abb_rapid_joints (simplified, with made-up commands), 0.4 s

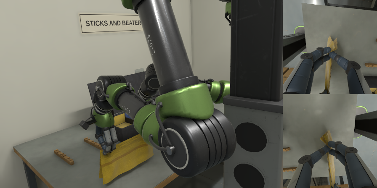R joints -51 -15 124 -30 -82 -133, 328 -7 940, 0 0 -100, -100 0 0, 0, tips 0 -8 145, 12 4 147, -12 3 146. L joints -12 -31 135 -8 -64 -167, 327 184 940, 1 0 -100, 100 0 1, 0, tips 0 6 145, 12 -5 146, -12 -5 146. Torso joints 716. Base. Camera -285 559 1295, 72 -65 -24, -68 -72 -8
T_ROB_R: MoveAbsJ [-50.5,-14.6,124.1,-30.2,-82.4,-132.8], v10, fine, tool0;
T_ROB_R: g_MoveTo 0.0;
T_ROB_R: Set_thumb [0.0,-8.3,145.0];
T_ROB_R: Set_index [11.5,3.6,146.6];
T_ROB_R: Set_middle [-11.5,2.9,146.1];
T_ROB_L: MoveAbsJ [-11.8,-31.3,135.3,-8.4,-64.5,-167.3], v10, fine, tool0;
T_ROB_L: g_MoveTo 0.0;
T_ROB_L: Set_thumb [0.0,6.4,144.8];
T_ROB_L: Set_index [11.5,-5.4,145.7];
T_ROB_L: Set_middle [-11.5,-5.2,146.4];
Set_torso [715.6];
Set_base [0.0,0.0,0.0];

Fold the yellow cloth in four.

T_ROB_R: MoveAbsJ [-50.8,-14.6,124.6,-30.2,-83.2,-133.0], v10, fine, tool0;
T_ROB_R: Set_thumb [0.0,19.6,127.8];
T_ROB_R: Set_index [11.5,-19.2,133.8];
T_ROB_R: Set_middle [-11.5,-18.0,134.0];
T_ROB_L: MoveAbsJ [-11.8,-31.5,135.9,-8.3,-65.0,-167.4], v10, fine, tool0;
T_ROB_L: Set_thumb [0.0,-21.4,126.9];
T_ROB_L: Set_index [11.5,14.9,134.2];
T_ROB_L: Set_middle [-11.5,17.8,133.5];
Set_base [0.1,-0.1,0.0];
